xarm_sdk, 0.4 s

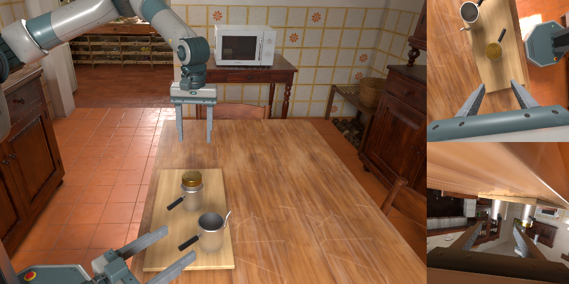R 629 -238 89, 75 66 0, -66 75 0, 90. L 669 87 189, 0 0 -100, -100 9 0, 74. Base. Camera 683 -717 614, 5 88 -48, 100 -4 2
right.set_servo_cartesian([629.1, -237.8, 89.1, 109.1, 89.9, 150.1])
right.set_gripper_position(598)
left.set_servo_cartesian([668.8, 86.7, 189.3, -179.8, 0.2, -95.2])
left.set_gripper_position(490)
base.move(0.0, 0.0, 0.0)

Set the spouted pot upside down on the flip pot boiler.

right.set_servo_cartesian([636.2, -230.8, 82.3, 99.0, 89.8, 139.8])
right.set_gripper_position(370)
left.set_servo_cartesian([668.8, 86.7, 189.4, -179.7, 0.2, -95.2])
base.move(0.1, 0.1, 0.0)
